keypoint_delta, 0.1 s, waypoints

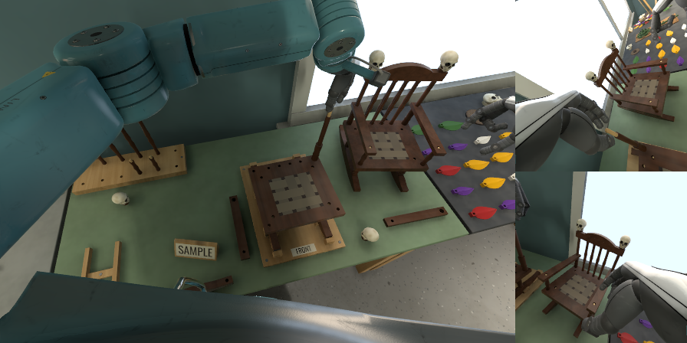R 497 411 364, -42 90 -4, -7 1 100, 39, tips 15 9 124, 15 84 125, 6 44 75. L 167 356 418, -1 100 -1, -52 -1 -85, 22, tips 15 -28 125, 24 -65 126, 7 -65 125. Base. Camera 1459, 0 84 55, 100 0 0

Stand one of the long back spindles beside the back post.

R499500500501501504501501495t500500500i500499500m500500500 L456482508500500497504499505t500500500i500500500m500500500 B500500500
